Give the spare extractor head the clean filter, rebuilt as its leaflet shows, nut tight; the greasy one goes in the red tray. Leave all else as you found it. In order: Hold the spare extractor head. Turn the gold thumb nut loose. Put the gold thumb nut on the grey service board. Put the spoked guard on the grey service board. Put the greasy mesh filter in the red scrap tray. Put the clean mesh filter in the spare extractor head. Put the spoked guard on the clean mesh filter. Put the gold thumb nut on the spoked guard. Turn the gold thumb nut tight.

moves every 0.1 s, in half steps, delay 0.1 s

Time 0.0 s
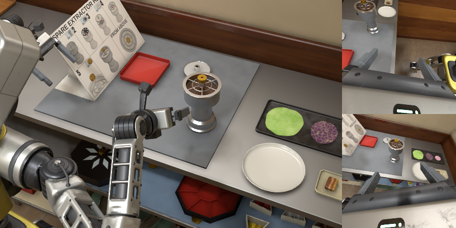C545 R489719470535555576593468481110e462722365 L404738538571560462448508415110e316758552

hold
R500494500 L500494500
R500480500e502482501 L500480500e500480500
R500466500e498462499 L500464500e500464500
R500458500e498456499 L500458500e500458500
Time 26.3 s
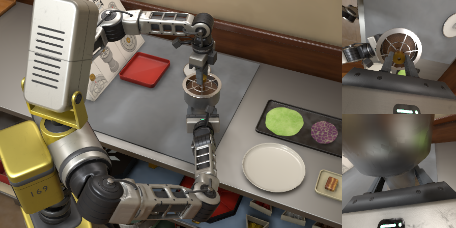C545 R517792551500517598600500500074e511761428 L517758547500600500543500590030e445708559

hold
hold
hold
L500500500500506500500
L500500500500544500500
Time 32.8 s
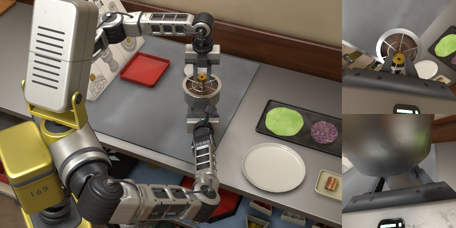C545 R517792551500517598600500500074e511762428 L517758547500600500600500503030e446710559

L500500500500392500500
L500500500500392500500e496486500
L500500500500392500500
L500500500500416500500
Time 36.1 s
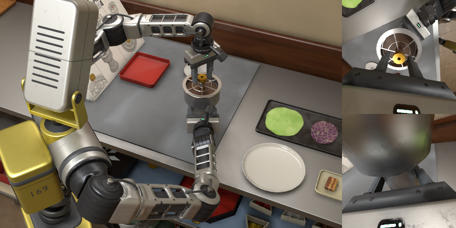C545 R517792551500517598600500500074e511762428 L517757547500600500409500458046e446713559

L500500500500608500500
L500500500500608500500
L500500500501606502500
L500500500501606502500
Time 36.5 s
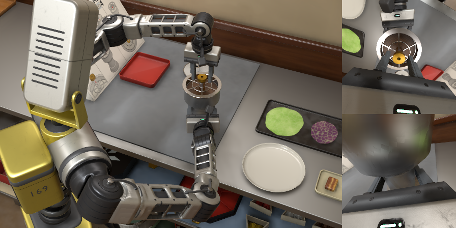C545 R517792551500517598600500500074e511762428 L517757547501600500408500538046e446713559

L502500499500608500500
L500500500500608500500e500496500
L500500500500600500500
L501500502500562500500
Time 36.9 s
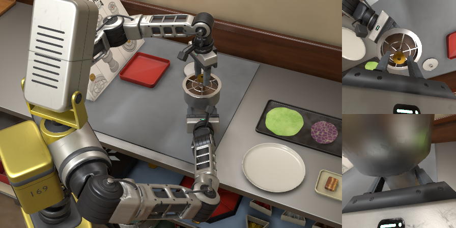C545 R517792551500517598600500500074e511761428 L517758547500600500465500594046e446713559

L501502502500522500500
hold
hold
L500500500500498500460
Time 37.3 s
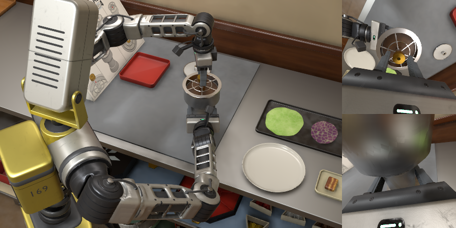C545 R517792551500517598600500500074e511761428 L517758548500600500492500600046e446713559

L500500500500500500460
L500500500500500500466
hold
L500500500500492500500
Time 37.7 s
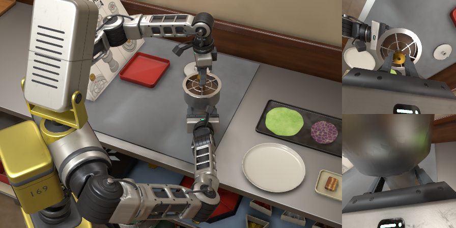C545 R517792551500517598600500500074e510762428 L517758547500600500492500600030e446713559

L500500500500454500500
L500500500500414500500
L500500500500396500500
L500500500500392500500
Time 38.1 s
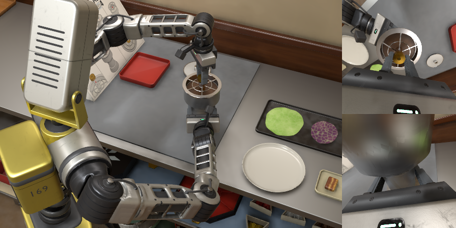C545 R517792551500517598600500500074e510762428 L517758547500600500459500591030e446713559

L500500500500392500500
L500500500500392500500
L500500500500392500500
L500500500500392500500
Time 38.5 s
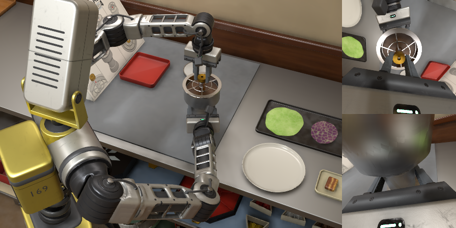C545 R517792551500517598600500500074e511761428 L517758548500600500402500522030e446713559

L500500500500392500500e496490500
L500500500500392500500
L500500500500392500500
L500500500500392500500
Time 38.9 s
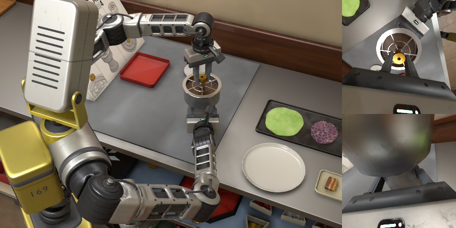C545 R517792551500517598600500500074e511762428 L517758548500600500418500443030e446712559

L502500499500392500500
L502500499500392500500
L500500500500392500500
L500500500500392500500
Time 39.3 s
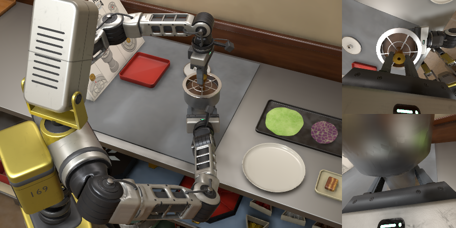C545 R517791551500517598600500500074e511762428 L517757547500600500475500403030e446711559

L500500500500392500500
L502500499500392500500
L501500502500392500500
L501500502500392500500
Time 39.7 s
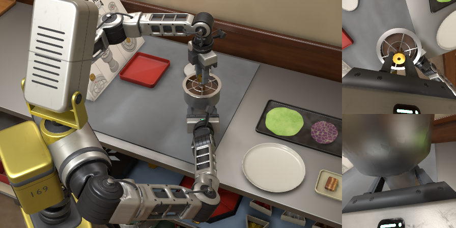C545 R517792551500517598600500500074e511762428 L517757547500600500563500422030e446711559

L501500502500392500500
L501500502500392500500
L500500500500392500500
L500500500500392500500e497486499
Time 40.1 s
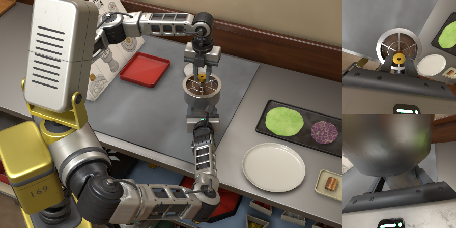C545 R517792551500517598600500500074e511762428 L517757547500600500598500483030e446710559

L501500502500392500500
L500500500500392500500
L501500502500392500500
L500500500500400500500
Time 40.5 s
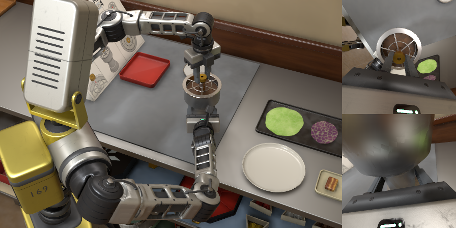C545 R517792551500517598600500500074e511762428 L517757547500600500580500560030e446708559

L500500500500438500500
L500500500500478500500
hold
hold
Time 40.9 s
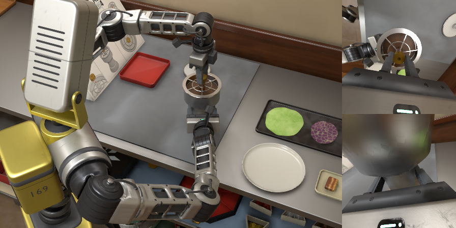C545 R517792551500517598600500500074e511762428 L517757547500600500542500591030e446707558

L500500500500500500516
hold
hold
hold
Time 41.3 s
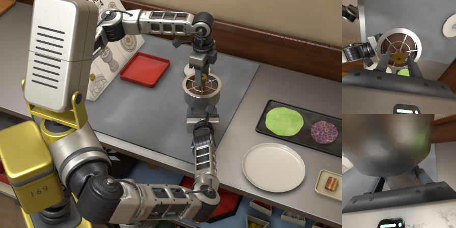C545 R517792551500517598600500500074e511762428 L517757547500600500542500591046e446707558

L500500500500508500500
L500500500500546500500
L500500500500584500500
L500500500500602500500
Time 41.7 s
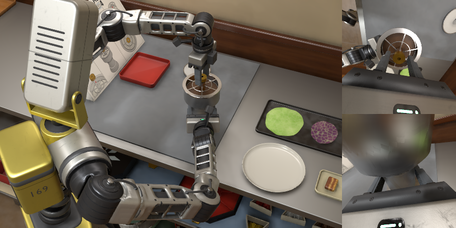C545 R517792551500517598600500500074e511762428 L517757547500600500555500583046e446708558

L500500500500606500500
L501500502500606500500
L501500502500604500500
L500500500500604500500
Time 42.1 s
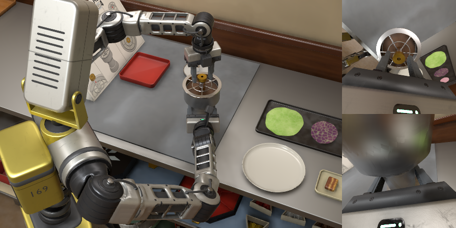C545 R517792551500517598600500500074e511762428 L517757548500600500600500509046e446709559

L499500498500606500500
L500500500502606499500
L500500500502606499500
L500500500500606500500
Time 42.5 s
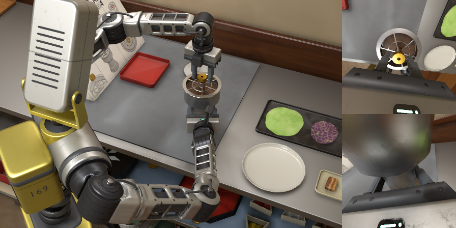C545 R517792551500517598600500500074e511762428 L517757547500600500576500435046e446710559

L500500500500606500500
L500500500500604500500
L500500500500604500500
L500500500500606500500
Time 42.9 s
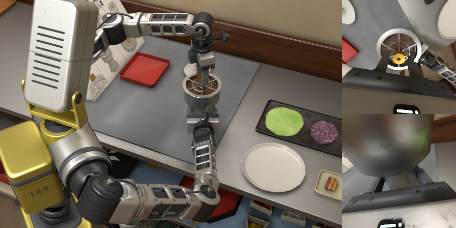C545 R517792551500517598600500500074e511762428 L517757547500600500506500400046e446711559

L500500500500606500500
L500500500500606500500
L500500500500606500500
L500500500500604500500
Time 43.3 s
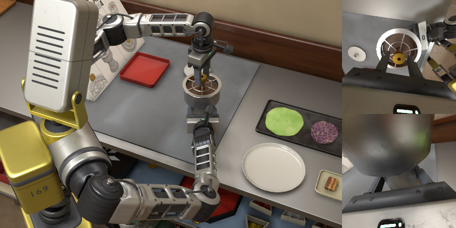C545 R517792551500517598600500500074e511762428 L517757547500600500432500427046e446712559

L500500500500604500500
L500500500500606500500
L500500500500606500500e500496500
L500500500500606500500
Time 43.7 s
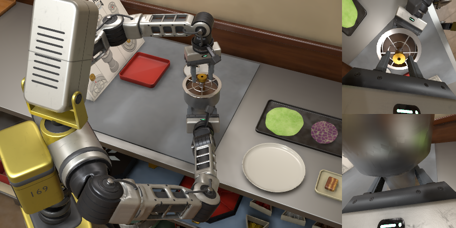C545 R517792551500517598600500500074e511762428 L517757547500600500401500488046e446713559

L500500500500606500500
L500502500501604502500
L501500502500598500500
L500500500500562500500
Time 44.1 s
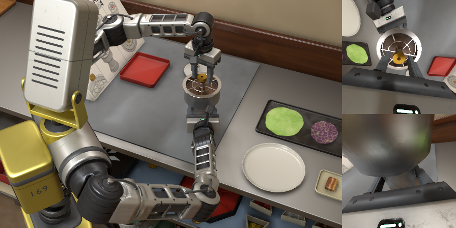C545 R517792551500517598600500500074e511761428 L517757547500600500423500563046e446713559

hold
hold
hold
L500500500500500500460
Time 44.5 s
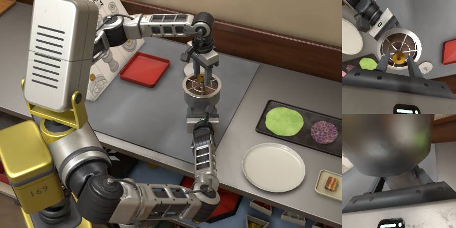C545 R517792551500517598600500500074e510761428 L517757547500600500443500582046e446713559

L500500500500500500460
L500500500500500500463
hold
L500500500500476500500
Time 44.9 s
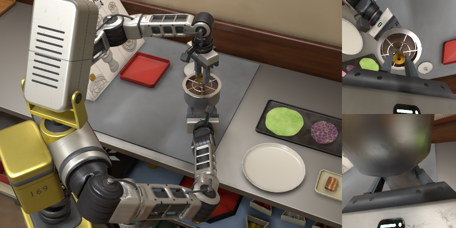C545 R517792551500517598600500500074e510761428 L517757547500600500443500582030e446713559

L500500500500432500500
L500500500500404500500
L500500500500396500500
L500500500500394500500
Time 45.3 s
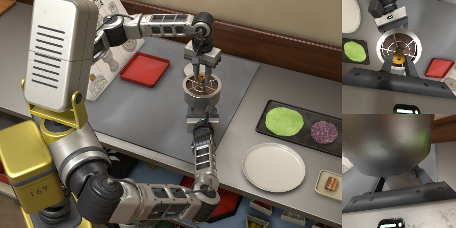C545 R517792551500517598600500500074e511761428 L517757547500600500405500532030e446713559

L500500500500392500500
L500500500500392500500
L500500500500394500500
L500500500500394500500e496488500
